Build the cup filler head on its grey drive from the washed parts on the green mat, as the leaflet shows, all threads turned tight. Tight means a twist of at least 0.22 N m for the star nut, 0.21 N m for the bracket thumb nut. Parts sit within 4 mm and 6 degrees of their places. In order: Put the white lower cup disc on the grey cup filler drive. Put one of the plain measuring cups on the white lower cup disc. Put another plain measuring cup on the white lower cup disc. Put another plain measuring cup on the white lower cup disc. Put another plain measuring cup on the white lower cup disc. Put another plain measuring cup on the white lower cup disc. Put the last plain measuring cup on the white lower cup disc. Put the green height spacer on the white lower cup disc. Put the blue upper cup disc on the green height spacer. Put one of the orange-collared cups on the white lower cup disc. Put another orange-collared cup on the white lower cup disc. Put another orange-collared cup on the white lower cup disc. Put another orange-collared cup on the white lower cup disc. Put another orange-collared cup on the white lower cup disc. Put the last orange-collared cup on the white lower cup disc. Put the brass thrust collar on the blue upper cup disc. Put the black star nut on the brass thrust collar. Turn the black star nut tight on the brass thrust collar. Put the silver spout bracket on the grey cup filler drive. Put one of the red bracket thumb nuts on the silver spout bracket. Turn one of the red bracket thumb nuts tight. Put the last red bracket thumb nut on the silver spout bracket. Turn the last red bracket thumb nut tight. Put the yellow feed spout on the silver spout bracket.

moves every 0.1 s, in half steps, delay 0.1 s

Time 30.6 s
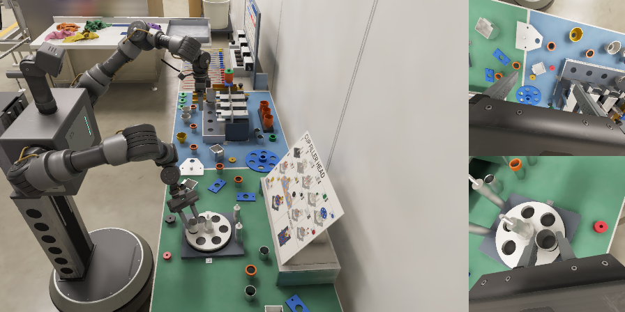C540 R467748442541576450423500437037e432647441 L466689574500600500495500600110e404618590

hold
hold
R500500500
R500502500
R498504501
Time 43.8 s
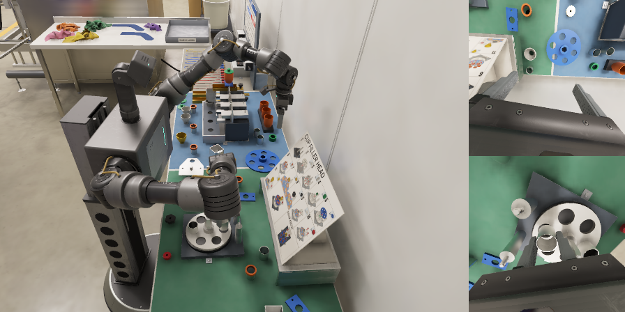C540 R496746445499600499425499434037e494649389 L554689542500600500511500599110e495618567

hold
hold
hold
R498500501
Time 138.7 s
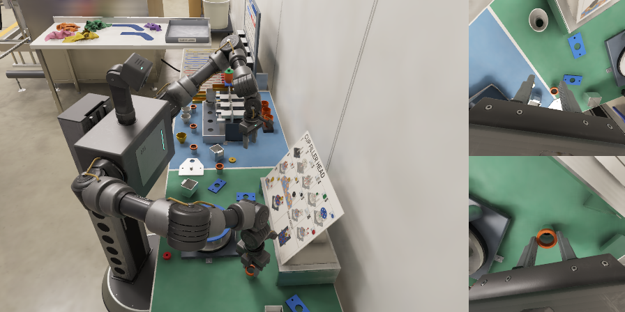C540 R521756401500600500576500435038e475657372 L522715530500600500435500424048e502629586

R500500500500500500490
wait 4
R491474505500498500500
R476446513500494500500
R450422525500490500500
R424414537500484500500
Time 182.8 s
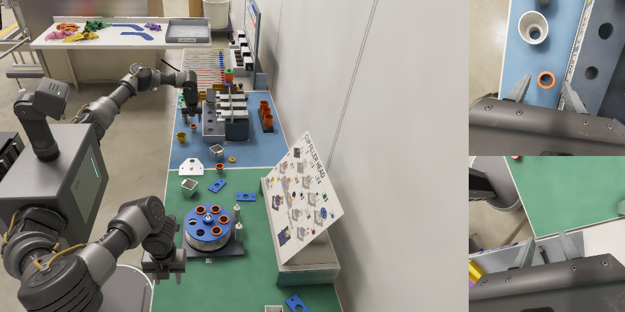C540 R458715367500600500600500503048e431629313 L448749625498597526600500508062e395666588

L503536500
L501526502
L500514500
hold
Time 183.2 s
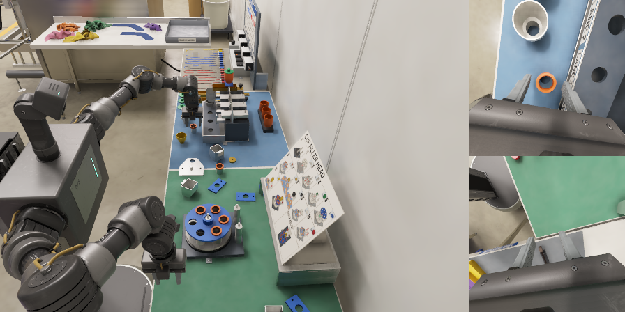C540 R458715367500600500600500503048e431629313 L448755625498597526600500508062e396668588

hold
L500500500500500500460
L500500500500500500460
L500500500500500500460
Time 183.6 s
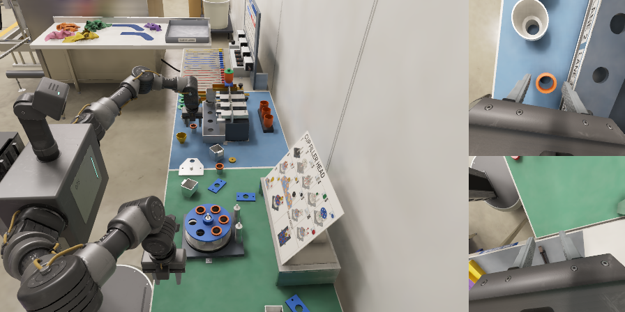C540 R458715367500600500600500503048e431629313 L448756625498597526600500508062e396668588

L500498500500500500460
L499498498500500500460
L499500498500500500490
L500500500500500500490
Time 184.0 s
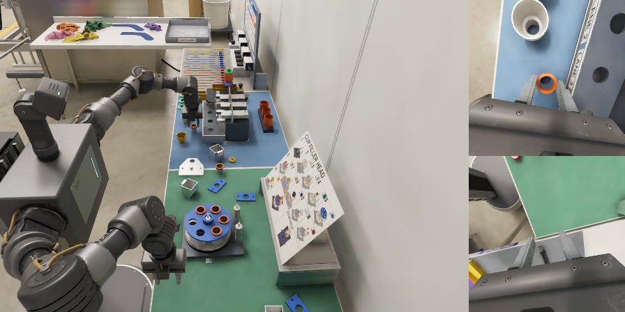C540 R458715367500600500600500503048e431629313 L448756625498597526600500508039e396668588

L500500500500500500490
hold
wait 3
L500472497
L501442489
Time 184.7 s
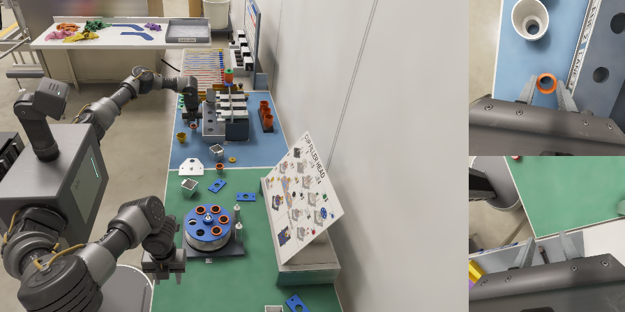C540 R458715367500600500600500503048e431629313 L448756625498597526600500508039e396668588

L501416462500504500500
L501408431500506500500e477458501
L500426399501510502500e482450497
L500452378501512502500e492444491
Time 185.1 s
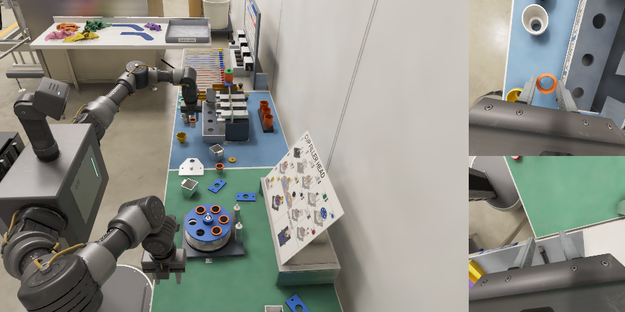C540 R458715367500600500600500503048e431630313 L448739615500597526600499505039e392663589

L499474368498512501500e507450486
L500482365497512503500e517456483
L500484365497512503500e528460478
L500484362498514501500e539458472
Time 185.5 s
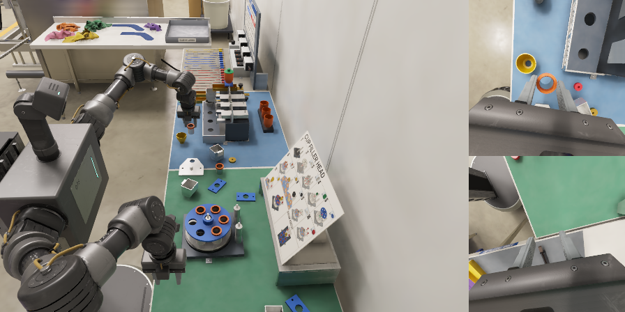C540 R458715367500600500600500503048e431629313 L449734589501596527600500496039e392653587

L501484364498514501500e548460466
L501484364498512501500e559444452
L503486363498512501500e567440439
L504484364498512501500e570444431
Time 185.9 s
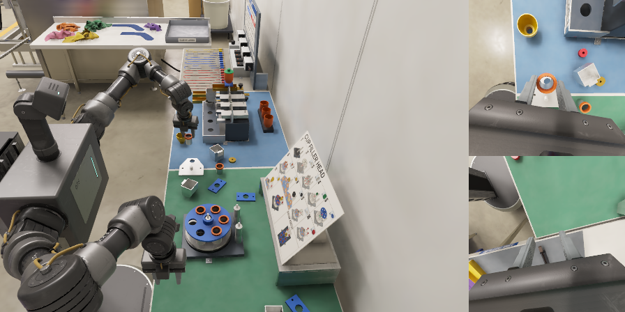C540 R458715367500600500600500503048e431629314 L449730559504596527599500486039e405640576

L507486362498514501500e575454424
L510486362498514501500e578456413
L513488362498514501500e577462406
L514488361498512501500e575466398
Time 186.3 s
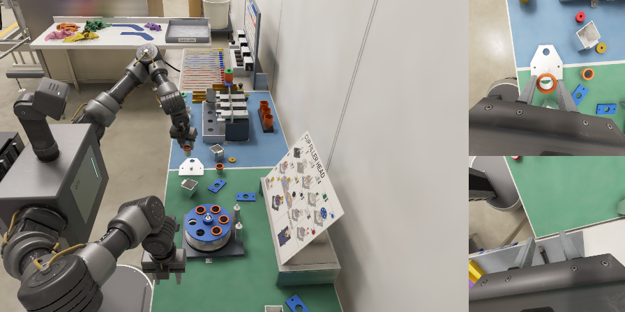C540 R458715367500600500600500503048e431629314 L452727532507596526597500476039e420631559

L515488362498512501500e567470391
L518490362498514501500e562474388
L522490364498514501500e555480386
L522490367498512501500e545484384
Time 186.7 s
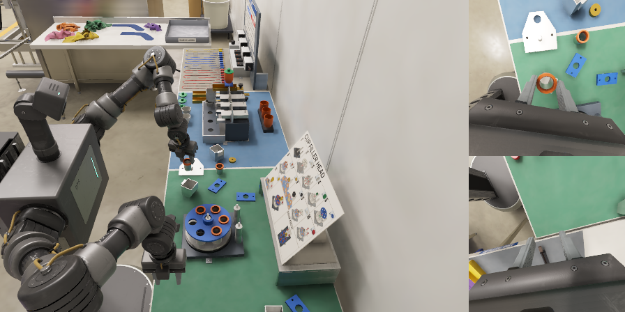C540 R458715367500600500600500503048e431630314 L455725508508596525595500469039e430627542

L526490369497512500500e538490382
L529490369499514498500e531494383
L532490369499514498500e525500383
L532492369500512500500e518504381
